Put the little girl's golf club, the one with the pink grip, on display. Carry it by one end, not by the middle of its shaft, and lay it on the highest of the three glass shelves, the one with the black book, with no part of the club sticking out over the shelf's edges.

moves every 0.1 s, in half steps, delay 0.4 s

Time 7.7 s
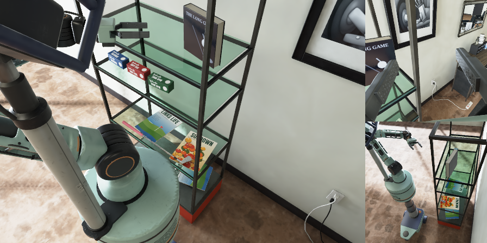C547 R474592422598507516517481403080e382580324

hold
R500504500
R500514500e500514500
R500528500e500530500
R502544499e500546500
R502556499e498552501
R502562499e496554501
R500558500e498552501
R500552500e500550500
R500548500e502550499
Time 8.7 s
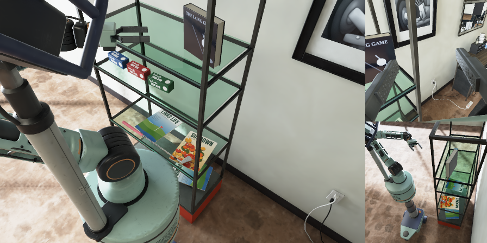C547 R474597422598507516517481403080e382586324

R500552500e500552500
R500550500e500552500
R500550500e500552500
R502550499e500552500
R502552499e500552500
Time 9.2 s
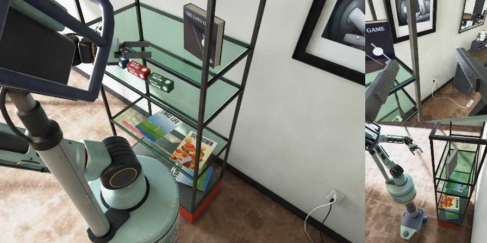C547 R474610422598507516517481403080e382598324

R502550499e500550500
R500544500e502548499
R500534500e505546496
hold
hold
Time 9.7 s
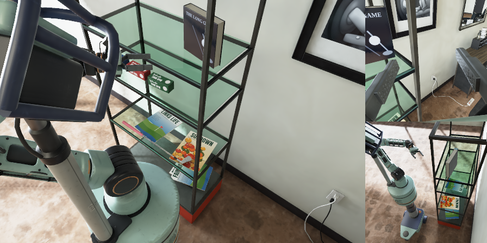C547 R475622422598507516517481403080e381609325

R502500499
hold
hold
hold
R502518506
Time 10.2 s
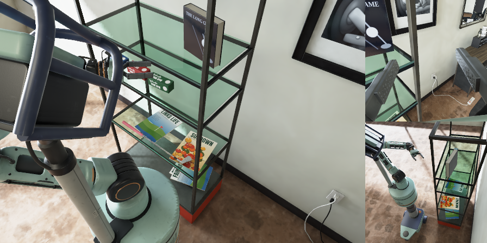C547 R474627422598507516517481403080e382615324

R502536512501502502500
R505560521501506504500
R505576528504508505500
R507598532504510507500
R508614535505512509500
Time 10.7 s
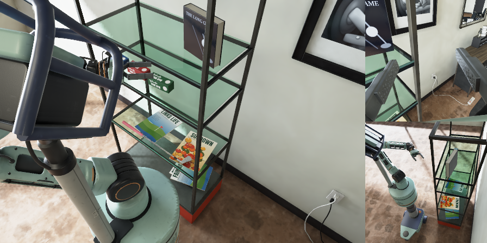C547 R475630422598507516517481403080e381615326

R508626535506514511500
R508630535506514511500
R507634532506516513500e470528616
R507634527507516514500e473536617
R507636525507518514500e479542617
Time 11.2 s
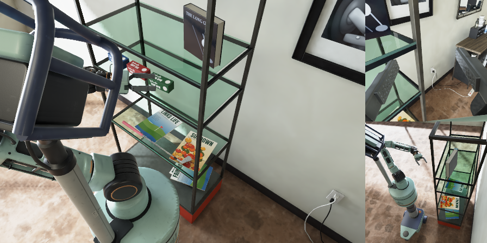C547 R476651429599511508509485402080e376616344

R506636523507520514500e485544615
R505638520508520516500e490548613
R504638518508520518494e495550609
R503640514508520518500
R503640514510522516487
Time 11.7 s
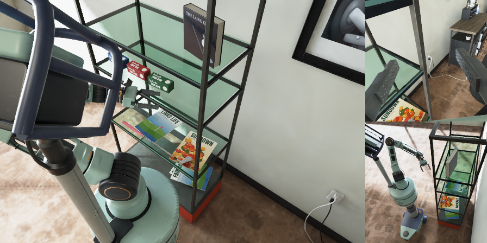C547 R477684436598521494496491400080e370625371

R502640512510522516500
R502640512510522518484
R501640510508522518500e524558595
R501638510508522518493e527562592
R502638512510522518500e533566590
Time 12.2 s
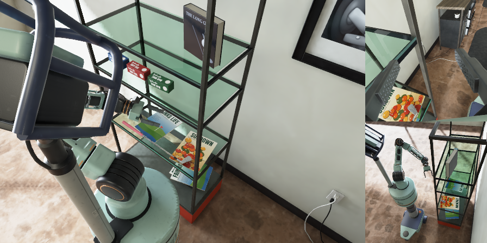C547 R478711439593531481482497402067e369637395

R502638512510522518494e538562586
R503640514510522516500e544566586
R503638516510522516494e550570584
R505638520510522516500e553572579
R506636523510520516494e558574575
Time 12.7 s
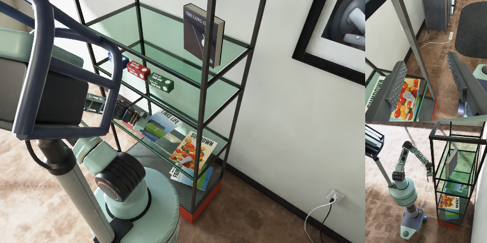C547 R478742442584544469465500406048e375652415

R507636527508520516500e560578570
R507634532507518514494e568580568
R509632537507518514500e567584560
R510630543508516512493e571584554
R512626549508516512500
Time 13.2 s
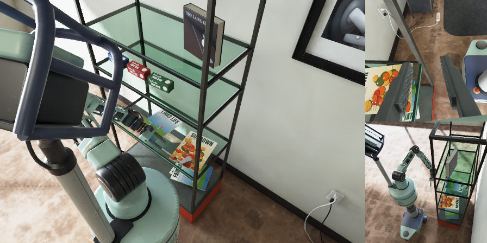C547 R479773446573555459450501413036e387669432

R512624555508514510500
R514620561506512511500
R518618564505510509500
R518610566504508507500e579608515
R518598566
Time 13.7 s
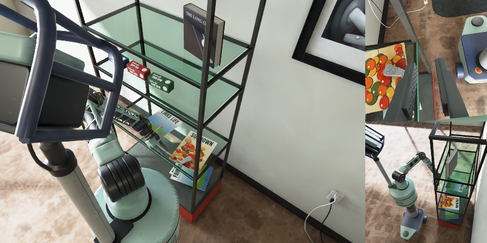C547 R481801456562563453439501421023e403688445

R516580560
R515566550
R514548540
R510532528
R505518515
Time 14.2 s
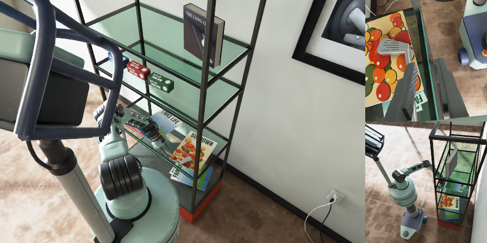C547 R485825470556567451435500424023e420712448

hold
R501502502
hold
hold
hold
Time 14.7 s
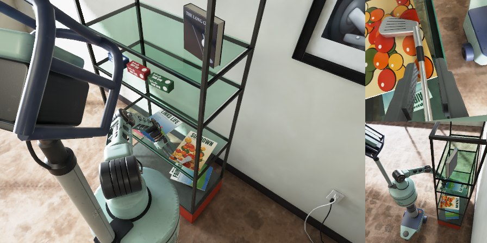C547 R487832476557567452435500424023e428722447

R503502501
R505506502
R508510504500498500500
R508510504
R506512504
R507512502
R507512502
R504512501
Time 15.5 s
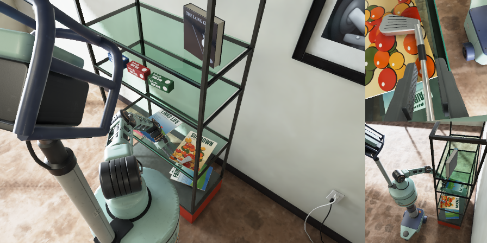C547 R488833477557567452436500424023e430723446

R504512499
R501512497
R501510497
R500508500
R500508500
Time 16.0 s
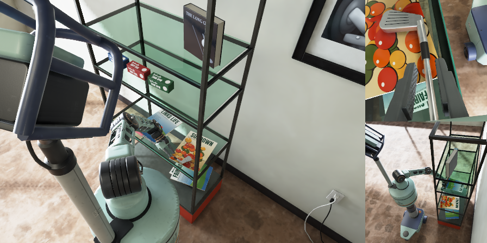C547 R489836477557567452436500423023e433727446

R500508500
R499508498
R500506500
R500506500
R500506500
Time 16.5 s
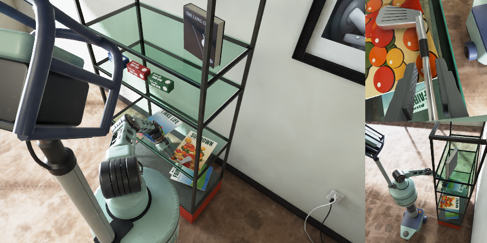C547 R489838477557567452436500423023e434729445

R500500500
hold
hold
hold
hold
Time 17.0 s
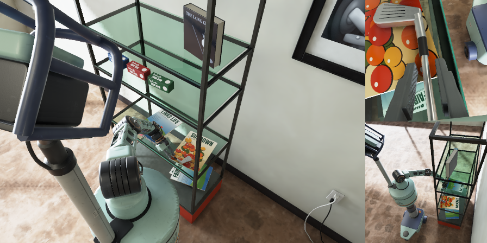C547 R489839477557567452436500423023e435730444

hold
R500502500500500500490
R500504500500500500490
R500504500500500500490
hold
R502500499500500500488
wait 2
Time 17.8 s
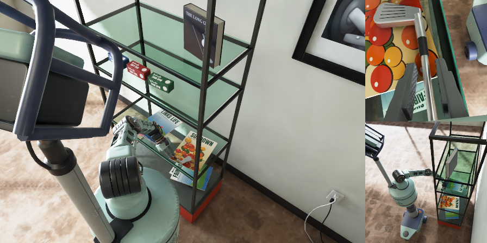C547 R489839477557567452436500423017e435731444

hold
R500500500
hold
hold
R500496500
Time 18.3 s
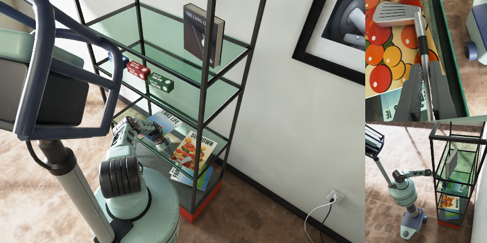C547 R489840477557567452436500423010e435731444

R500490500
R500478500
R500466500
R499456498
R497448499
R495446498
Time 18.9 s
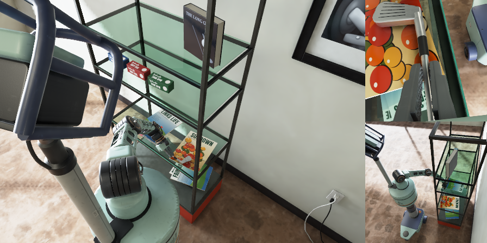C547 R489839477557567452436500423009e434729445

R496448495
R496458493
R496468493
hold
R497492499
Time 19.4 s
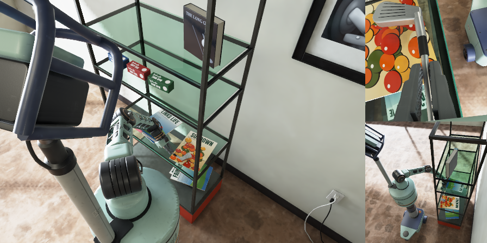C547 R489828476557567452436500423009e428718448

hold
hold
R493490492
R484482484
R474468473
R467460465
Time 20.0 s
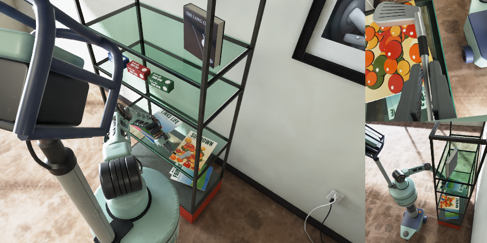C547 R488824476557566452436500423009e425714449

R457448455501500502500
R450438447
R445424443e424412482
R445414443500502500500e426408477
R448402448
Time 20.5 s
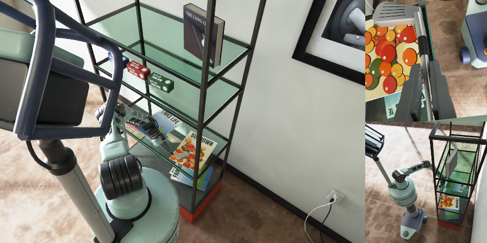C547 R483818470557567452436500423009e416704449

R453394455501504502500
R459388461
R466384469
R473380477500502500500e468396462
R478378484
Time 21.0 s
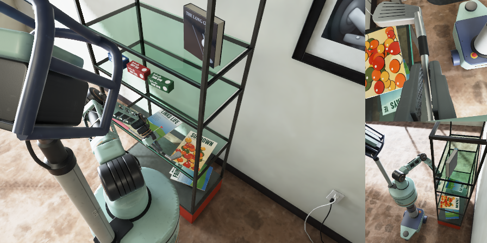C547 R471799458556568453436500423009e401683444

R482376489500502500500
R486376496500502500500
R489376499501502502500
R492374503
R494374502501502502500e503412454
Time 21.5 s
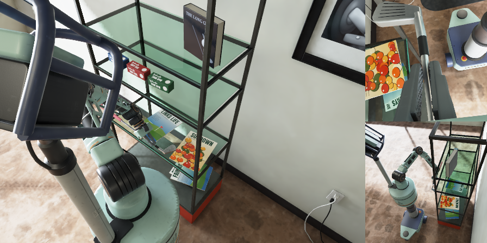C547 R465773453555568452435500424009e395659435

R495374504e503420453
R496376506e507424451
R494376506
R495376504
R495376504
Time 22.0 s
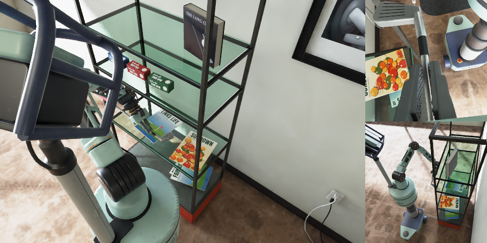C547 R463746453554569452434499425009e395638426

R495376504
R496376506
R496374506e519444449
R495374504e519448451
R493376504
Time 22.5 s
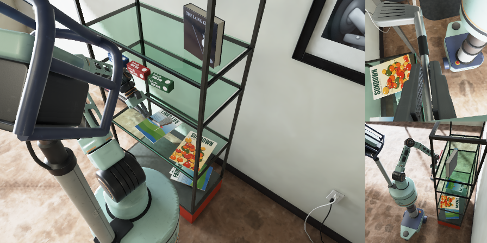C547 R461719454554569452434499425009e399621414

R495376504
R495376504
R495376504
R495376504
R496376506e522474471
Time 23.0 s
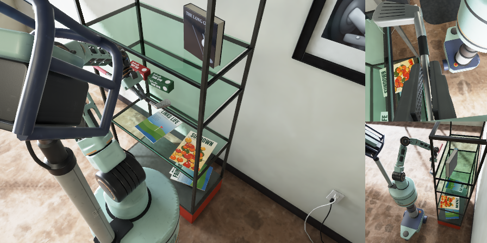C547 R460691456554569452434500425009e404609403

R501376510
R506380517
R522392535
R540408556
R559436575
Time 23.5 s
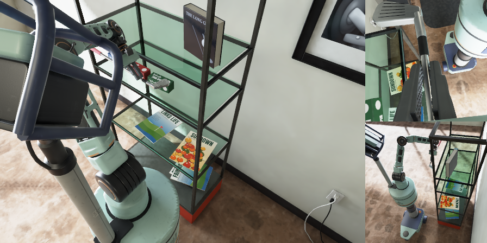C547 R459664457554569452433500425009e410602396

R570464588
R577486590
R579500589
R572516581
R559528568e534558575
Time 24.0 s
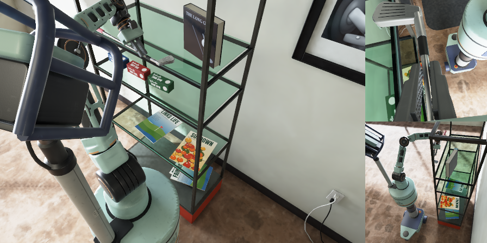C547 R468646469554569451433499425009e416605407

R540540548
R522546528
R510542511
R503532503502500499500
R500518500
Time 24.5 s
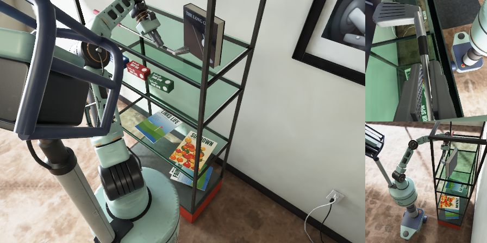C547 R482649486554569451433499426009e424618425

hold
hold
hold
hold
hold
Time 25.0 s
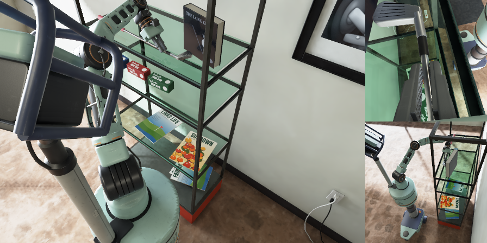C547 R483656488554568451433500426009e424620427

R502502499
R501506497
R499510498
R499510498
R499510498
R500510500
R500510500
R500508500
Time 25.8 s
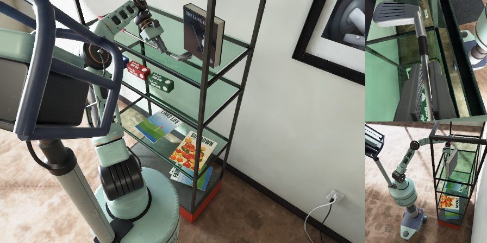C547 R484657487554568451433500426009e423620427

R500506500
R502506499
R499506498
R499508498
R500498500
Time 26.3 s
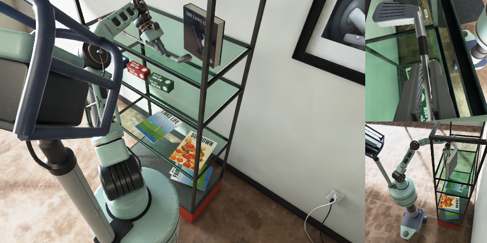C547 R484659488554568451433500426009e423620427

R500498500
hold
hold
hold
hold
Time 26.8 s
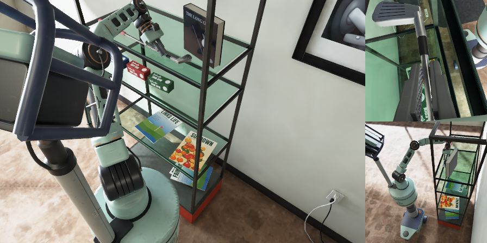C547 R484660488554569451433500425009e423620427

R502498499500500500510
R501496497500500500514
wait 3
R500498500
hold
R500498500
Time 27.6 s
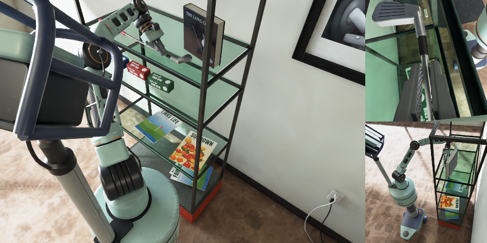C547 R484660487554568451433500426012e423620427

R500490500
R500480500500500500512
R499466498
R499454496500500500532
R491444486
R481438475500500500540
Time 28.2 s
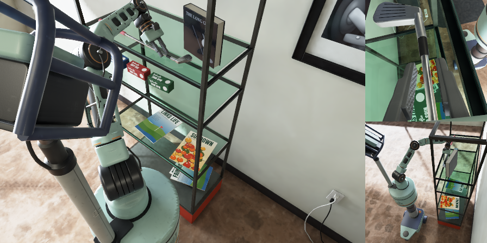C547 R483659487554569451433500426024e423620427

R460440452500500500540
R446446434
R432460418
R428470413e457444405
R432482420
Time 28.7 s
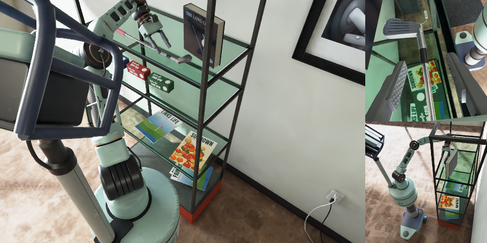C547 R481648485554569451433500425070e423615423

R443490433
R465496459
R485498480
hold
hold
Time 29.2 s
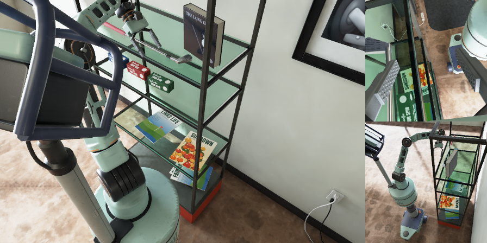C547 R467640468554569452434500425079e415604404

hold
hold
hold
hold
hold
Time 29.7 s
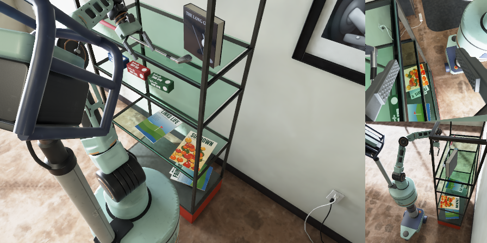C547 R464640464554569451433500425079e415602401

hold
hold
hold
hold
hold
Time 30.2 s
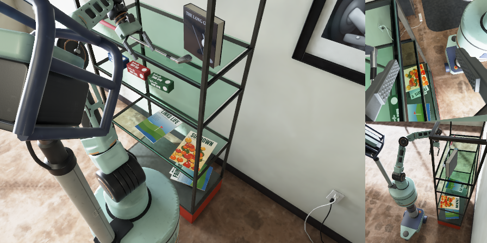C547 R464640464554569451433500426079e415602401

hold
hold
hold
hold
hold
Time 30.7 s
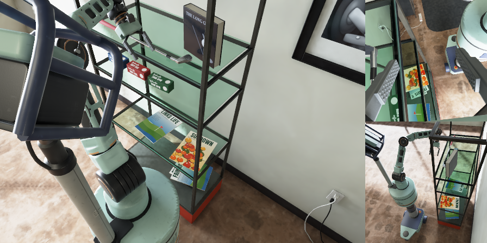C547 R464640464554569451433500426079e415602401

done
